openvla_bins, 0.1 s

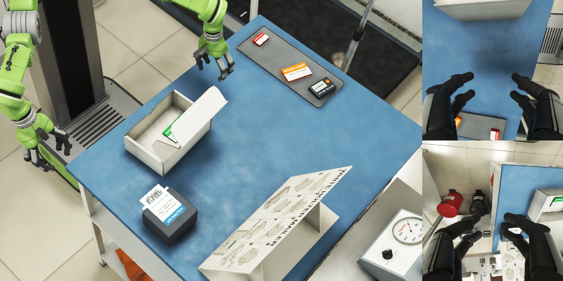R -420 43 1548, 26 63 73, 62 -69 37, 40, tips 18 -28 146, 18 28 147, -18 28 147, -18 -28 147. L 10 -235 1903, 2 60 80, -77 -50 39, 66, tips 19 41 147, 18 -41 146, -18 -41 147, -18 42 146. Base. Camera 1581, 7 -53 -84

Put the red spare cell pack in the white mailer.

128 128 128 128 128 128 81 128 128 128 128 128 128 128 128 128 128 128 128 141 116 139 129 127 130 134 128 128 128 128 128 128 128 128 128 128 128 128 128 128 128
